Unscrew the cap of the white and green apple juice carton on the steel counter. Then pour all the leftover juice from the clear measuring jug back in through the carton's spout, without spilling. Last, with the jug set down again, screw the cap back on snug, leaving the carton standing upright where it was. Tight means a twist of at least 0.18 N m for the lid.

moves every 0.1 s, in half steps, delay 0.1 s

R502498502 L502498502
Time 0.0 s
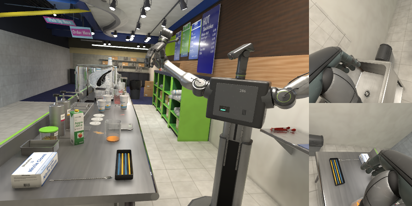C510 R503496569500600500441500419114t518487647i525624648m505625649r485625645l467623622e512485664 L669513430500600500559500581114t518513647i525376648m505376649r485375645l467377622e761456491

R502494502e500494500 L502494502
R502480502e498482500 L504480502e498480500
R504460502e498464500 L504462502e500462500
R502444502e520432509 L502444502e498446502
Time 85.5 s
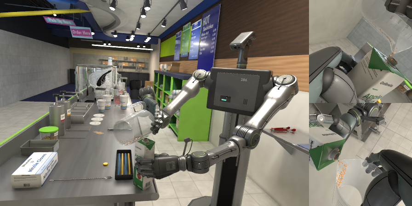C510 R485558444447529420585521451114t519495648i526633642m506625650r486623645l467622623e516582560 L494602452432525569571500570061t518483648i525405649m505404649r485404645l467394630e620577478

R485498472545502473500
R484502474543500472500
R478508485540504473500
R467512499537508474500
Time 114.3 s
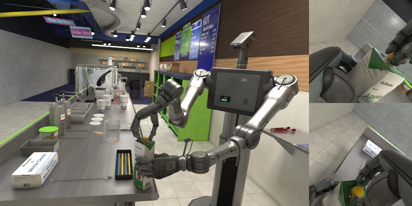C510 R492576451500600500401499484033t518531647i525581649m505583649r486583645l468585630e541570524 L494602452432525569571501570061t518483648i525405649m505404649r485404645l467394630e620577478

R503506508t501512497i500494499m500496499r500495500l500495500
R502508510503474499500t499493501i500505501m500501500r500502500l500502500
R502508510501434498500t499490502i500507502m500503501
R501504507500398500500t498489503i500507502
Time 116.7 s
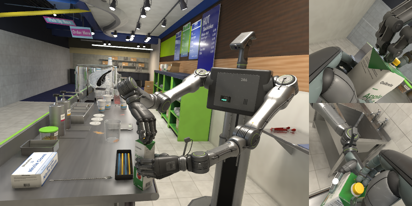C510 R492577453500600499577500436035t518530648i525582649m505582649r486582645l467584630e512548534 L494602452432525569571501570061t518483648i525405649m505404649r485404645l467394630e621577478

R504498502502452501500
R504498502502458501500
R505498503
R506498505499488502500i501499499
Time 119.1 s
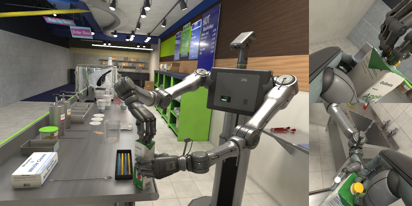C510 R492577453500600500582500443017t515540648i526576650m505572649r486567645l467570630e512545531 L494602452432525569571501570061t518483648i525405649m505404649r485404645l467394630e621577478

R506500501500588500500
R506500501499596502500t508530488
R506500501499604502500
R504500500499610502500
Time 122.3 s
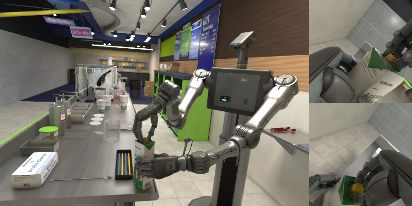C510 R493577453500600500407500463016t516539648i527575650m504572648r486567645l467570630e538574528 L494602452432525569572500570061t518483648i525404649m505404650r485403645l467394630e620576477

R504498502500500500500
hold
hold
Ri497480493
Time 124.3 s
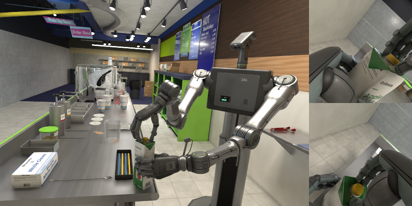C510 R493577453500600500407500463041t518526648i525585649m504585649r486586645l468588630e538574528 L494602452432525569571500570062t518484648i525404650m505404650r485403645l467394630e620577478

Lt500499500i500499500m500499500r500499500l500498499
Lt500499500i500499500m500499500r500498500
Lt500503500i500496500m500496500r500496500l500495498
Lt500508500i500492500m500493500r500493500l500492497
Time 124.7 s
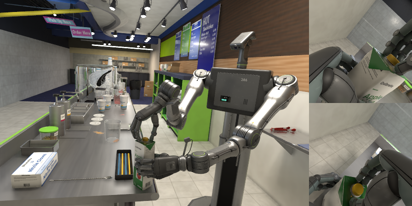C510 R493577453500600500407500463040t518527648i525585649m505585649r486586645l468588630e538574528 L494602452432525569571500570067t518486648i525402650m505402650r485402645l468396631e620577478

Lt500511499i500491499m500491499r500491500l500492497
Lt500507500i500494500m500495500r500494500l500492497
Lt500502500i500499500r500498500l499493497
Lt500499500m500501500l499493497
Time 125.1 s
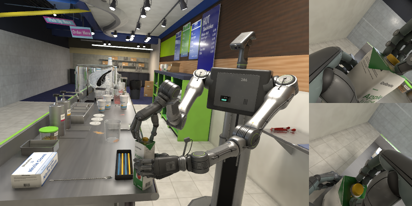C510 R493577453500600500407500463040t518527648i525585649m505585649r486586645l468588630e538574528 L494602452432525569571500570085t518496648i525393649m505393649r485393645l468391629e620577478

R504496502 L508494502t500502500i500498500m500497500r500497500l499493497
R501490503500504500500 L513492497t500506500i500494500m500493500r500493500l499493497
R499482502500506500500 L520490487t500510500i500490500m500490500r500490500l499492496
R499468502 L531486477t500508500i500492500m500492500l499494497
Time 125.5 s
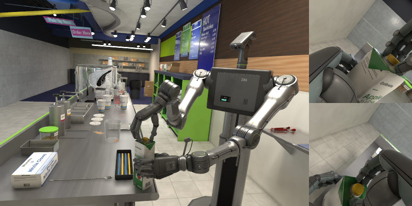C510 R493577453500600500407500463040t518527648i525585649m505585649r486586645l468588630e538574528 L494602451432525569571500570089t518497648i525391649m505391650r485390645l467383626e621577478

R500460500500502500500t500497500i500503500m500503500r500503500l500504500 L541480467
R501454503496498498500t500493500i500507500m500507500r500507500l500507500 L552474457
R498462508492496494500t500490500i500510500m500510500r500510500l500510500 L555468451l500499500
R494474513485492490500t500489500i500511500m500511500r500511500l500511500 L556464450l500501501
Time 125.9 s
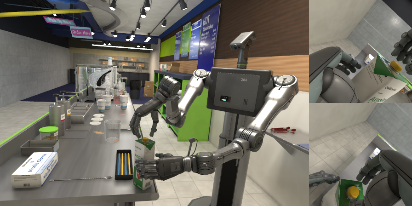C510 R492572453501600500406501465046t518524648i525588649m505588649r485589645l468591630e536571527 L499600446432525569571500571105t518505648i525383649m505383650r485383645l466378623e625580476

R487494518478490485500t500488500i500511500m500511500r500511500 L547462459l500502501
R482514522471486481500t500488500i500511500m500511500r500511500l500510499 L538466468l500502501
R478528527466486479500t500488500i500511500m500511500r500511500l500510498 L527474482l500502501
R477534529464484478500t500489500i500511500m500511500r500511500l500511497 L516484490
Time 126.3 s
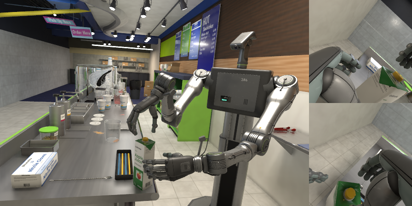C510 R491570454508599490408503460073t518510648i525601649m505602649r485602645l467604630e530572533 L507595438432525569571500571105t518506648i525383649m505383650r485383645l467381625e630583472

R477536529463484475500t500489500i500511500m500511500r500511500l500509496 Ll499500500
R480536528463482475500t500491500i500509500m500509500r500508499l500507497 Ll500499500
R480538528461484474500i500505500
R480538526460484476500
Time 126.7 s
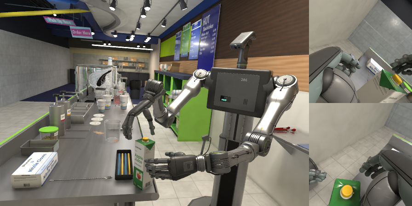C510 R487575458522594472413506451101t518496648i525615649m505615649r485616645l468614627e520578549 L508593437432525569571500571105t518506648i525383649m505383650r485383645l467384626e631583471

R479540525461484474500r500501500
R479540525463484475500
R479540525463484475500
R479540525460484476500
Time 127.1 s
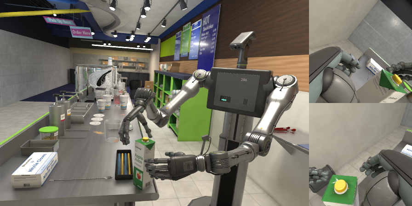C510 R484581461538582457419506441105t518494648i525617649m505617649r485618644l467618625e514584566 L508593437432525569571500570105t518506648i525383649m505383650r485383645l467382625e631583471

R479540525462484477500
R480536523466486479500
R483530521471490481500
R488522514478494487500
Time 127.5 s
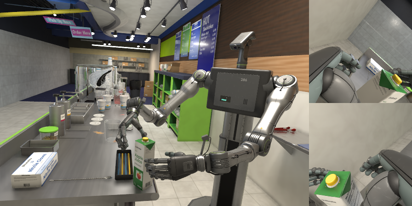C510 R481587464552566446426504433105t518494648i525617649m505617649r485618644l467618625e511587580 L508593437432525569571500570105t518506648i525383649m505383650r485383645l467382625e631583471

R493516510485496490500
hold
hold
hold
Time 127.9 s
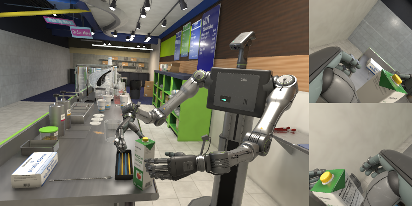C510 R480590466558557442429501430105t518494648i525617649m505617649r485618644l467618625e511588584 L508593437432525569571500570105t518506648i525383649m505383650r485383645l467382625e631583471

hold
R505500498t500503500i500497500m500497500r500497500l500498501
R510504494t500505501m500499500
R518510486t500501500i500499500m500499500r500498500l500499500
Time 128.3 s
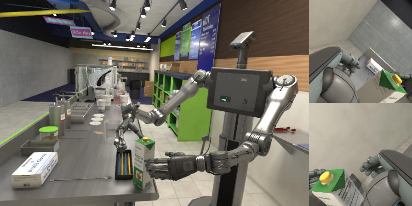C510 R479590466558556442429501430104t518495648i525617649m505617649r485617644l467618625e511588585 L508593437432525569571500570105t518506648i525383649m505383650r485383645l467382625e631583471

R525516481t500501500i500500499m500499500l500499500
R531522473497498501500t500499499i500501500
R537528469i500499500
R540530464i500500501
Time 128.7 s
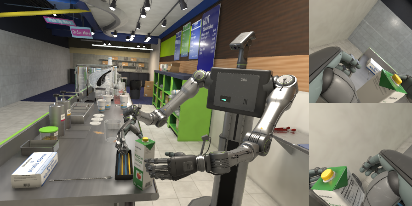C510 R482593463558556442429501430100t518497648i525615649m505615649r485615644l468612628e514590582 L508593437432525569571500570105t518506648i525383649m505383650r485383645l467382625e631583471

R542532465t500502500i500497500m500498500r500498500l499500500
R538528468499498502500t500506500i500495500m500495500r500494500
R534524472i500496500m500495500l499500500
R526516479t500503500i500499500m500499500
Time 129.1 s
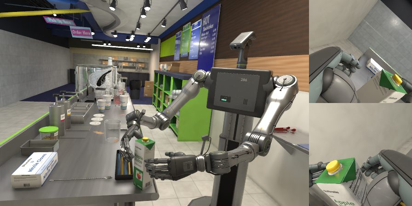C510 R488599457559556442430500429096t518499648i525612649m505613649r486613644l468609629e519593577 L508593437432525569571500570105t518506648i525383649m505383650r485383645l467382625e631583471

R518510486t500507501i500497500m500498500
Rt500501500i500498500
R508502497
R504498500t500497500
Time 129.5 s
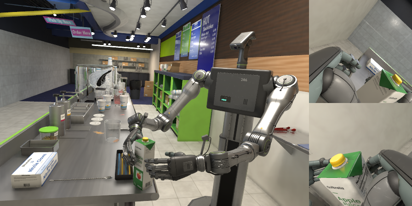C510 R491601454559556442430500429086t518505648i525608649m505610649r486610644l468608629e522595575 L508593437432525569571500570105t518506648i525383649m505383650r485383645l467382625e631583471

Rt500502500i500499500m500498500r500498500l499498501
Rt500506500i500496500m500495500r500495500l499495501
Rt500505500r500495500
Rt500505500i500495500m500495500r500495500l500497500
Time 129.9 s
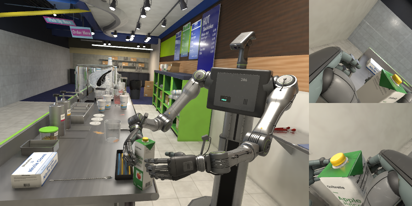C510 R492601454559556442430500429084t518506648i525607649m505607649r486608644l467606630e522595575 L508593437432525569571500570105t518506648i525383649m505383650r485383645l467382625e631583471

Rt500505500i500495500m500495500r500495500l500497499
Rm500495500r500495500l500496500
Rt500504500i500495500m500495500r500495500l500496500
Rt500504500i500495500m500495500r500495500l500495500
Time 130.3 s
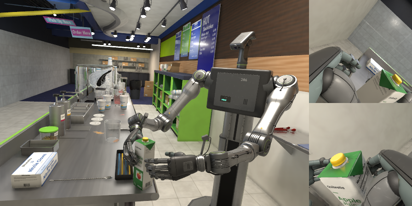C510 R492601454559556442430500429071t518512648i525601649m505601649r486601644l467600630e522595575 L508593437432525569571500570105t518506648i525383649m505383650r485383645l467382625e631583471

Rt500504500i500495500m500495500r500495500
Rt500504500i501500500m499500500r499495500l500496500
Rt500506500i500497500m500499500r500499500l500499500
Rt501519498i500491499m500495499r500498500
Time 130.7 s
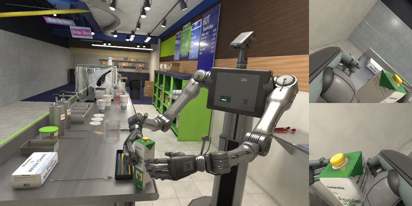C510 R491601454559556442430500429066t518514648i525598649m505597649r485596645l467595630e522595575 L508593437432525569571500570105t518506648i525383649m505383650r485383645l467382625e631583471

Rt502531494i499483498m500491498r500496500l500501500
Rt502533493i499482498m500490498
Rt502534493i499480498m500488498
Ri499480497r501495499l500498500
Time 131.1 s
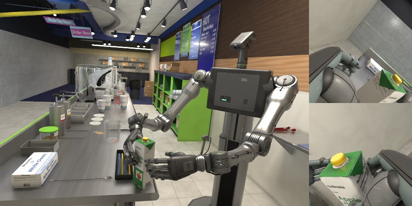C510 R492601454559556442430500429062t518517648i525597649m505597649r485596645l467595630e522595575 L508593437432525569571500570105t518506648i525383649m505383650r485383645l467382625e631583471

hold
hold
R504492502
R504486502
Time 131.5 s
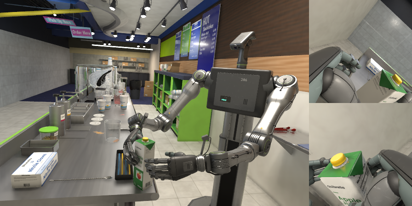C510 R492601454559556442430500428061t518517648i525596649m505596649r485596644l467593630e522595575 L508593437432525569571500570105t518506648i525383649m505383650r485383645l467382625e631583471

R504474502
R504460502
R504446500
R504440500
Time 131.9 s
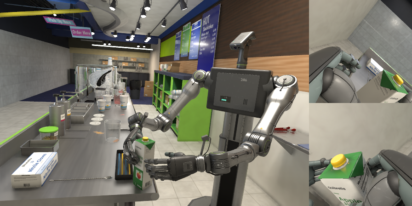C510 R491600454559556442430500429061t516517648i524596649m504596649r485596644l467593630e521595575 L508593437432525569571500570105t518506648i525383649m505383650r485383645l467382625e631583471

R504438502
R504444502t506534493r500495500
R502452501
R501466503
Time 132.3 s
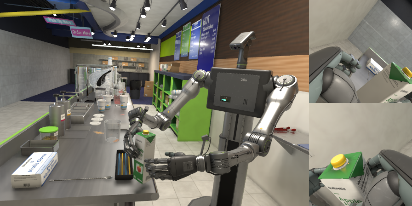C510 R492591454559556442430500429061t516517648i524596649m504596649r485596644l467593630e519592574 L508593437432525569571500570105t518506648i525383649m505383650r485383645l467382625e631583471

R498478508498502499500
R493484514498504499500
R481488524498508499500
R469492536500512500500
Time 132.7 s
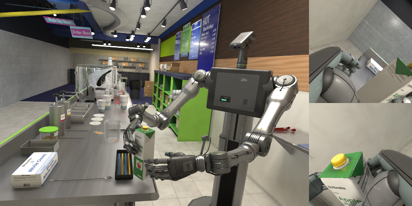C510 R491588454559556441429500429061t517517648i524596649m504596649r485596645l467593630e517591575 L508593437432525569571500570105t518506648i525383649m505383650r485383645l467382625e631583471

R456494549500518500500
R447494558500522500500
R441492565500526500500
R437492569500528500500
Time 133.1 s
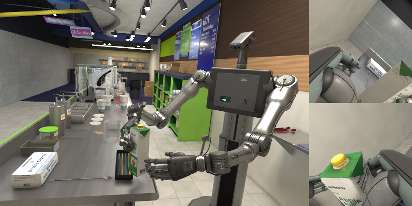C510 R484588461553556436423500436061t517517648i524596649m504596649r485596645l467593630e515591582 L508593437432525569571500570105t518506648i525383649m505383650r485383645l467382625e631583471

R436490571499528502500
R435492573500528500500
R434492570500528500500
R434494570500528500500
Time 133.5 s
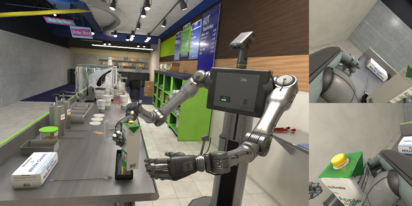C510 R472588472543556429414500449061t517517648i524596649m504596649r485596645l467593630e512591594 L508593437432525569571500570105t518506648i525383649m505383650r485383645l467382625e632583471

R434492570497528501500
R436492571499528502500
R436492571499528502500
R436492571500530500500
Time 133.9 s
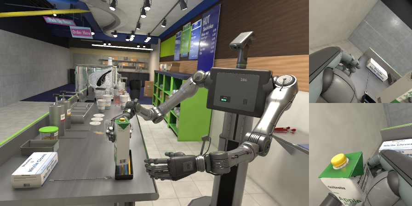C510 R460588483531556423407500463061t517517648i524596649m504596649r485596645l467593630e509589605 L508593437432525569571500570105t518506648i525383649m505383650r485383645l467382625e632583471

R434492570500530500500
R434492570500530500500
R435490568500528500500
R437492569500528500500
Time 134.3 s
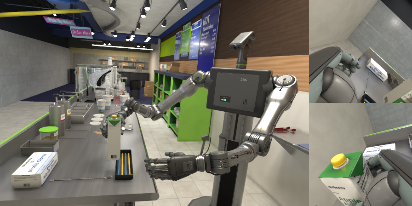C510 R448588494518556419402500479061t517517648i524596649m504596649r485596645l467593630e507586614 L508593437432525569571500570105t518506648i525383649m505383650r485383645l467382625e632583471

R437492569499528502500
R436492571499528502500
R434492570499530502500
R435490568500530500500
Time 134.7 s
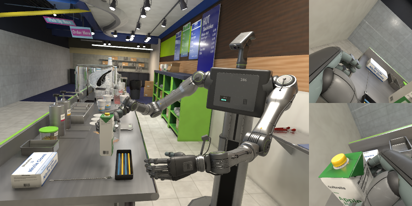C510 R436588505505556417400500495061t517517648i524596649m504596649r485596645l467593630e505582622 L508593437432525569571500570105t518506648i525383649m505383650r485383645l467382625e632583471

R435492568500530500500
R435492568500528500500
R435492568499528502500
R435490568499528502500
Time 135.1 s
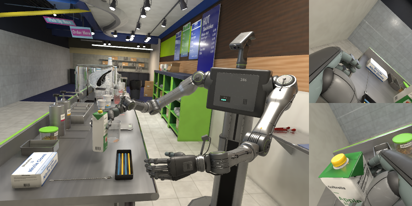C510 R424588516491556418401501511061t517517648i524596649m504596649r485596645l467593630e504578627 L508593437432525569571500570105t518506648i525383649m505383650r485383645l467382625e632583471

R436490567499530502500
R435492568500530500500
R436492567500530500500
R435492568502530501500
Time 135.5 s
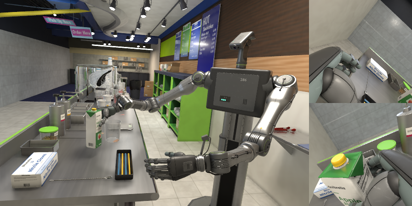C510 R412588527478556420404500527061t517517648i524596649m504596649r485596645l467593630e502575630 L508593437432525569571500570105t518506648i525383649m505383650r485383645l467382625e632583471

R436490567501530503500
R436490567501530503500
R436490567500528500500
R436490567500528500500
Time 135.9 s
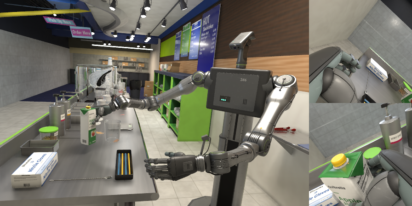C510 R400588538465556425409500542061t517517648i524596649m504596649r485596645l467593630e500572631 L508593437432525569571500570105t518506648i525383649m505383650r485383645l467382625e632583471

R436490567500528500500
R438490567499530502500
R439490566499530502500
R440492562499528502500
